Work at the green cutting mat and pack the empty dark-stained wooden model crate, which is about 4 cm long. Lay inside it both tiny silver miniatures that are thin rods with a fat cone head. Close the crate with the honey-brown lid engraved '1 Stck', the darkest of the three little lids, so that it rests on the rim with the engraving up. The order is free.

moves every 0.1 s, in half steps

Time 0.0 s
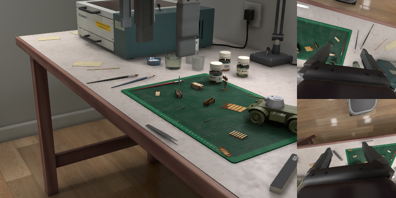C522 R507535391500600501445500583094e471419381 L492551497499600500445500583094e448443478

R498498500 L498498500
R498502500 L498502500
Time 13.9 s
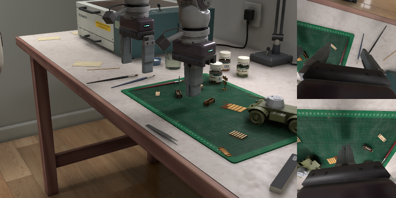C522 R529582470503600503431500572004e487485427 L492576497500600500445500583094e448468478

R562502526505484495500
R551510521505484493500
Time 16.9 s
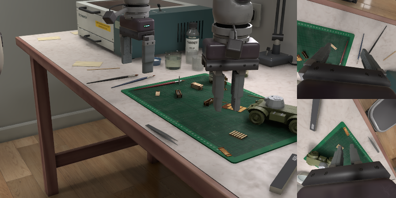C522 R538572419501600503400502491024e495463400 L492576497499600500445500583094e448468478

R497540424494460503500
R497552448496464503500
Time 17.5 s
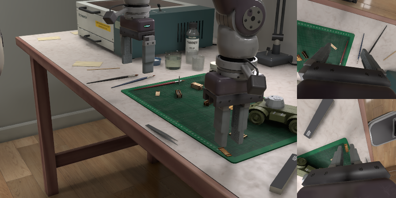C522 R538584409500600500406500466024e500470395 L492576497499600500445500583094e448468478

R498498498500500498500
hold
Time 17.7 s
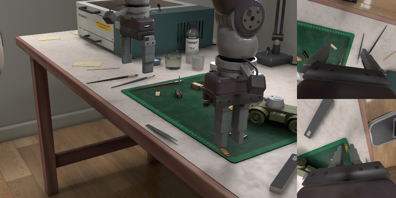C522 R538584409500600500406500466024e500470395 L492576497499600500445500583094e448468478

hold
hold
R498504500500500500497
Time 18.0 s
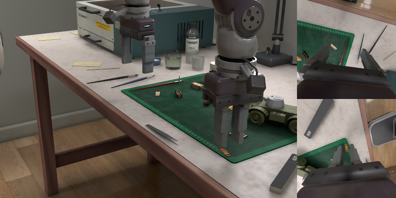C522 R538584409500600500406500466024e500470395 L492576497499600500445500583094e448468478

R500512500
R500520500500498500497
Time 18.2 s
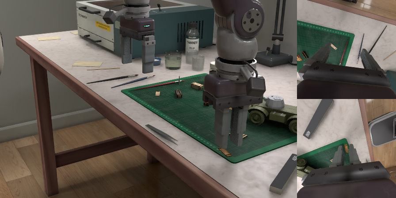C522 R538585409500600500406500466021e501471395 L492576497499600500445500583094e448468478

R502522500
R500520500
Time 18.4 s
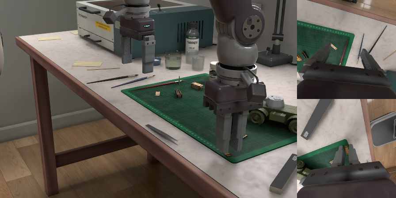C522 R539588409500600500406500465018e502474395 L492576497499600500445500583094e448468478

R500516500
R498510500
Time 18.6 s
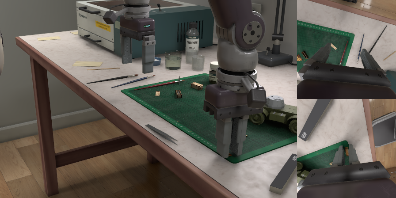C522 R539590409500600500406500465018e502475396 L492576497499600500445500583094e448468478

R498506498
hold
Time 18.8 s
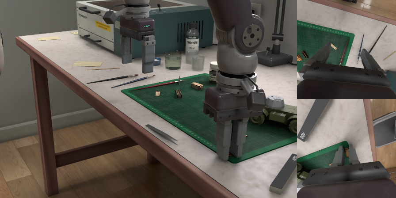C522 R539591409500600500406500465018e502476396 L492576497499600500445500583094e448468478

hold
hold
R498500500500500500497
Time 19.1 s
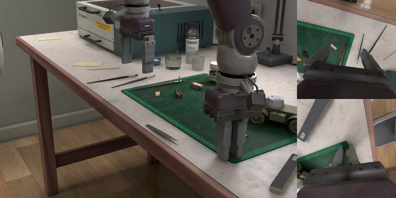C522 R539591409500600500406500465018e502476396 L492576497499600500445500583094e448468478

hold
R496500499500500500497
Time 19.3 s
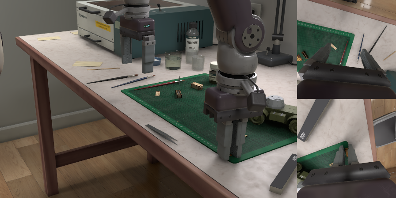C522 R539591409500600500406500465015e502476396 L492576497499600500445500583094e448468478

hold
R496500499500502500497
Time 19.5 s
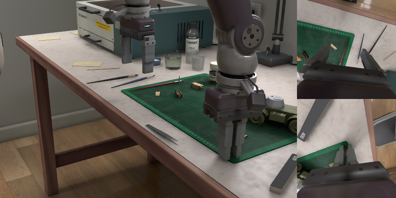C522 R539591409500600500406500465012e502476396 L492576497499600500445500583094e448468478

hold
hold
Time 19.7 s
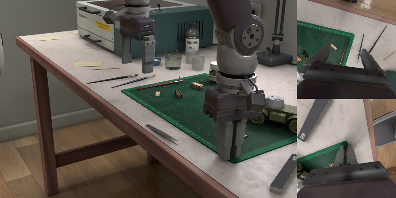C522 R539591409500600501406500465012e502476396 L492576497499600500445500583094e448468478

hold
R498484500
R497468507
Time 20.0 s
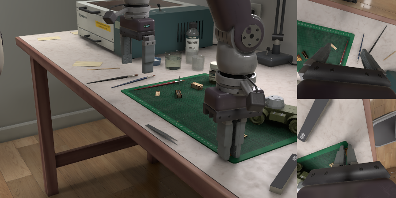C522 R539590409500600500406500465012e502475395 L492576497499600500445500583094e448468478

R497456535500508500500
R497460565500520500500
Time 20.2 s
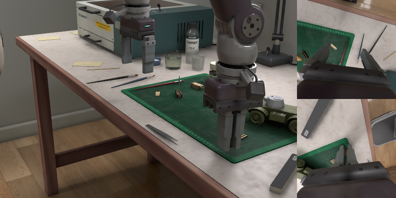C522 R539587410500600500406500466012e501472397 L492576497499600500445500583094e448468478

R496474589502534500500
R496490600502542500500
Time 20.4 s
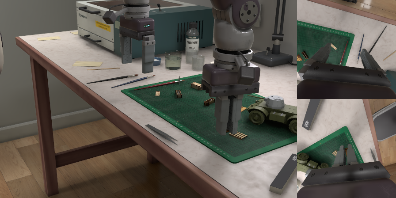C522 R538582421500600501402500479012e499472402 L492576497499600500445500583094e448468478

R494498604504548499500
R494500604504550499500
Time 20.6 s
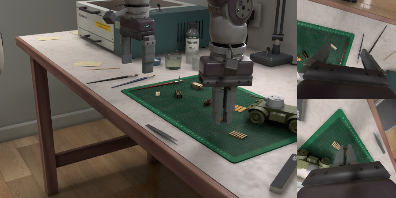C522 R538582432500600501400500496012e497474408 L492576497499600500445500583094e448468478

R494498604504550499500
R494498602504548499500
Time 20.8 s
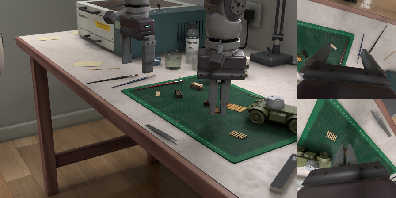C522 R538582443500600502401500514012e496478413 L492576497499600500445500583094e448468478

R494498602504548497500
R496500600504548497500
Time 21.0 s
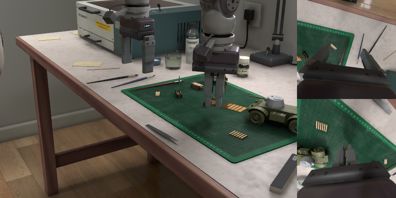C522 R537582454501600503405500531012e494482418 L492576497499600500445500583094e448468478

R495502592504548497500
R495508576504544497500
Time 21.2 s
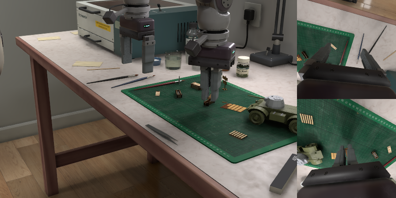C522 R537582464502600503412500547012e492487423 L492576497500600500445500583094e448468478

R497514549504534497500
R499520522502524500500
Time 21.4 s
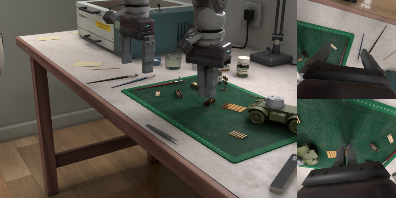C522 R536584470503600504419500559012e491493426 L492576497500600500445500583094e448468478

R501514506502512500500
hold
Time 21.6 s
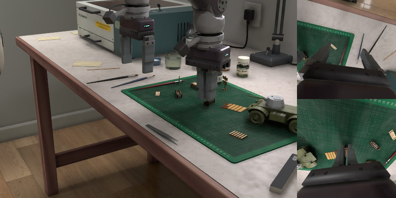C522 R536586471503600504422500563012e491496426 L492576497500600500445500583094e448468478

hold
hold
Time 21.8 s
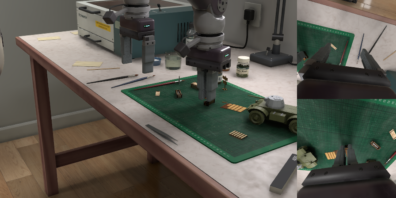C522 R536586471503600504422500563012e491496426 L492576497499600500445500583094e448468478

hold
R498498498
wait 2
R498502498
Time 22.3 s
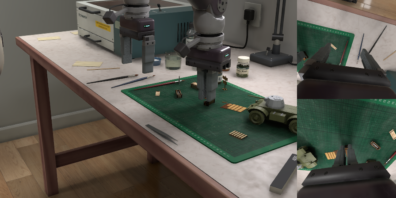C522 R536586471503600504422500563012e491496426 L492576497499600500445500583094e448468478

R497506496500502500500
R497506496
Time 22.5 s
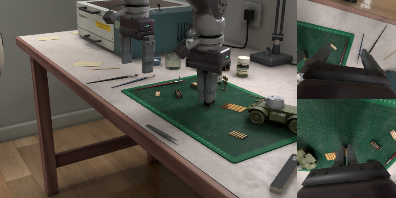C522 R536587471503600504423500564012e491496426 L492576497499600500445500583094e448468478

R500502498
hold
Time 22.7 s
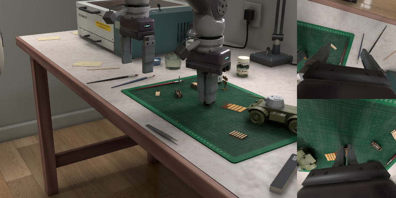C522 R537587471503600504423500564012e491497426 L492576497499600500445500583094e448468478

hold
R498498498
hold
R498498498500500500512
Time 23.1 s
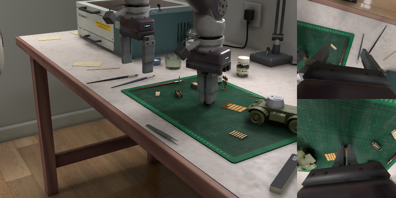C522 R537587471503600504423500564012e491497426 L492576497499600500445500583094e448468478

hold
hold
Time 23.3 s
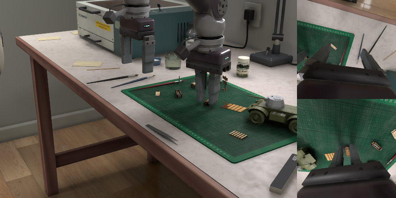C522 R537587471503600504423500564024e491497426 L492576497499600500445500583094e448468478

hold
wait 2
R496500499500484500500
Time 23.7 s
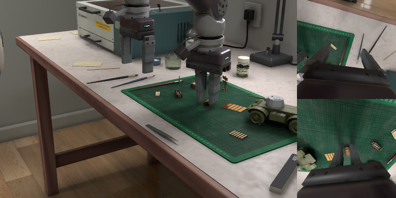C522 R537587471503600504422500563024e491497426 L492576497499600500445500583094e448468478

R493502497500468500500
R493502497500470500500
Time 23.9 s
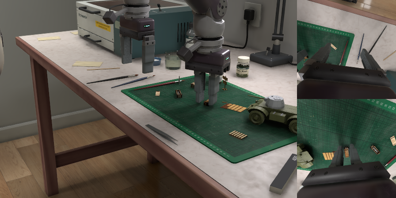C522 R536588471502600504415500552024e491497426 L492576497499600500445500583094e448468478

R494500499500480500500
R494498501500490500500
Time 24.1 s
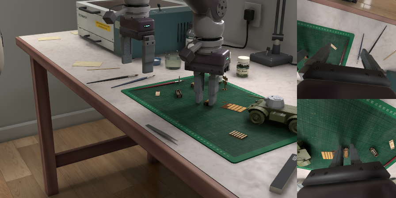C522 R536588471502600504412500547024e491497426 L492576497499600500445500583094e448468478

R494498503
hold
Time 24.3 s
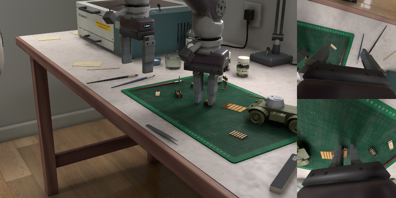C522 R535588472502600504411500546024e491497426 L492576497499600500445500583094e448468478

hold
R498498498
